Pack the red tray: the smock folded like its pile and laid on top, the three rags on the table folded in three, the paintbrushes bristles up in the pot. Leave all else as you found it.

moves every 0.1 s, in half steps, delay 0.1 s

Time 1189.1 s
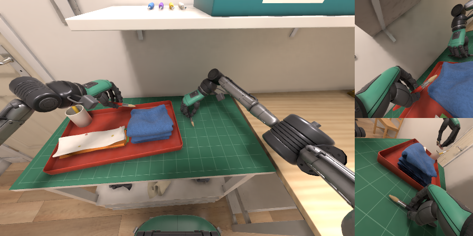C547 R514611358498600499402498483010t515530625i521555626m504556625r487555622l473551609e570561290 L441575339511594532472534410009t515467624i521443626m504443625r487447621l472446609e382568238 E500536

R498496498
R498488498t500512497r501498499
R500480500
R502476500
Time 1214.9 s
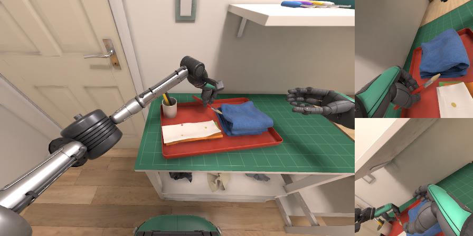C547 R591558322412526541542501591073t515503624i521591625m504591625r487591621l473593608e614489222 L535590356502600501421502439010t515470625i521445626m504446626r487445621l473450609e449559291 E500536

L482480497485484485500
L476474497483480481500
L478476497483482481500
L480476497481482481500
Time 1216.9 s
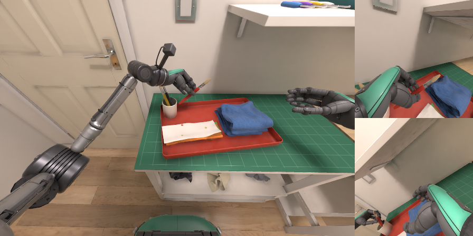C547 R591558322412526541542501591073t515503624i521591625m504591625r487591621l473593608e614489222 L514568352574566490482505402010t514470625i521446626m504446626r487445621l473450609e424577278 E500536

L476488497497478476500
L474488497497476478500
L474490495497476478500
L476488495497478478500
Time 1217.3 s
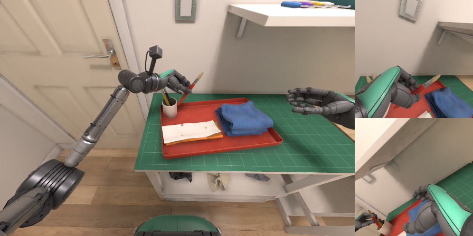C547 R591558322412526541542501591073t515503624i521591625m504591625r487591621l473593608e614489222 L509565351586551505503505400010t514470625i521446626m504446626r487445621l473450609e421585268 E500536

L476490497497478478500
L476490497497478478500
L474490499497478478500
L472490503497476478500
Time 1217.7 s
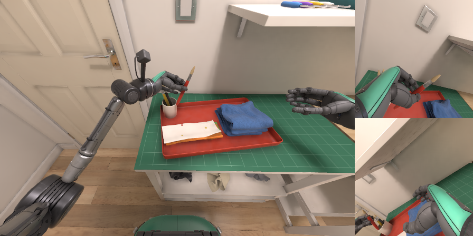C547 R591558322412526541542501591073t515503624i521591625m504591625r487591621l473593608e614489222 L504562351591537519519502402010t514470625i521446626m504446626r487445621l473450609e422591261 E500536

L468494508497474480500
L467498512497474482500
L463500516499472484500
L461502520499472484500
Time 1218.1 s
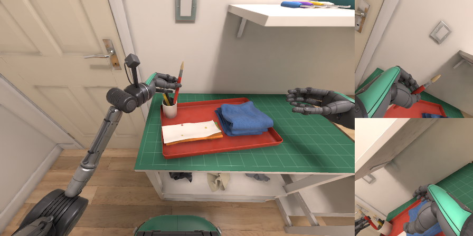C547 R591558322412526541542501591073t515503624i521591625m504591625r487591621l473593608e614489222 L496561354590525536538498407010t514470625i521446626m504446626r487445621l473450609e426597254 E500536

L459504522499472486500e525518475
L459504524497472486500e515512481
L459502522497470484500e511508485
L459502522499470484500e509506488
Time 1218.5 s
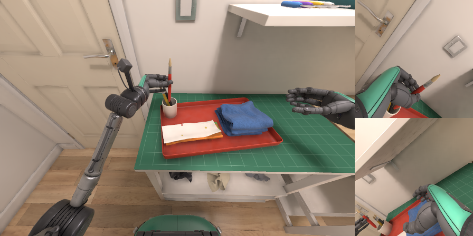C547 R591558322412526541542501591073t515503624i521591625m504591625r487591621l473593608e614489222 L487561359583516554556492417010t514470625i521446626m504446626r487445621l473450609e430600249 E500536

L463502520499474486500e510506492
L477502513500484492500e508504496
Le504502498
L500500502500498500500
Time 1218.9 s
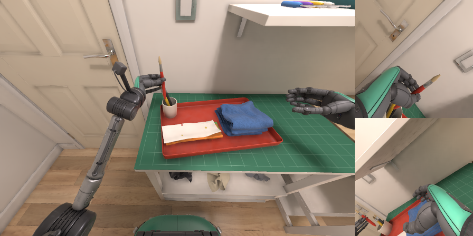C547 R591558322412526541542501591073t515503624i521591625m504591625r487591621l473593608e614489222 L481561362576511564565488425010t514470625i521446626m504446626r487445621l473450609e431600248 E500536

hold
hold
L500512498
L502524496
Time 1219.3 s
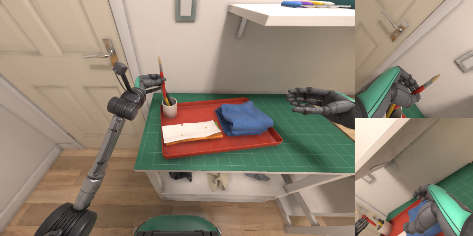C547 R591558322412526541542501591073t515503624i521591625m504591625r487591621l473593608e614489222 L481562362576511564565488425010t514470625i521446626m504446626r487445621l473450609e432601248 E500536

L502532496
L504530496
L502530496e495504484
L502530498e485500489
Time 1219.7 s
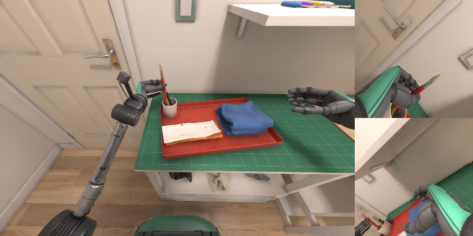C547 R591558322412526541542501591073t515503624i521591625m504591625r487591621l473593608e614489222 L482568361576511564565488425010t514470625i521446626m504446626r487445621l473450609e432602245 E500536

L502532498e487500489
L502532498
L504530496
L502528496e494502490
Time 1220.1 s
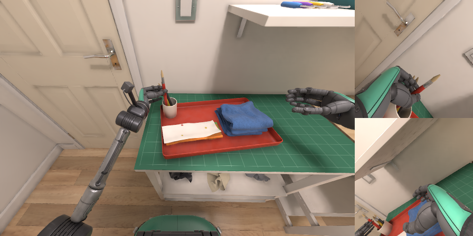C547 R591558322412526541542501591073t515503624i521591625m504591625r487591621l473593608e614489222 L483576361576511564565488425010t514470625i521446626m504446626r487445621l473450609e431603241 E500536

L502518498e488500497
hold
hold
hold
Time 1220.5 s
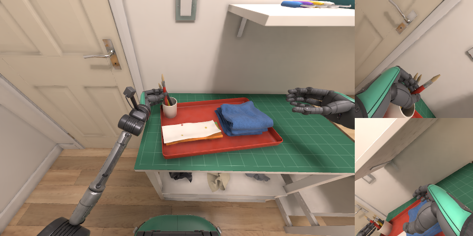C547 R591558322412526541542501591073t515503624i521591625m504591625r487591621l473593608e614489222 L483578361576511564565488425010t514470625i521446626m504446626r487445621l473450609e430603240 E500536

hold
hold
L498498500
hold
L498498500t500490497i500504498m501505497
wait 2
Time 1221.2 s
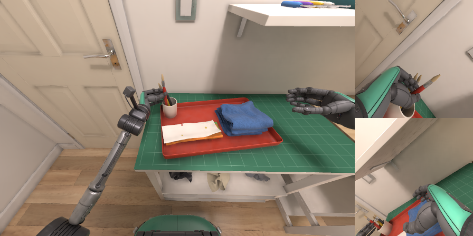C547 R591558322412526541542501591073t515503624i521591625m504591625r487591621l473593608e614489222 L483578361576511564565488425010t514470625i521446625m504446626r487445621l473450609e429602240 E500536

hold
Lt500495499i500502499m500502499
Lt500500501i500500501m499500500
Lt500501500i500499500m500499500r500499500l500499500
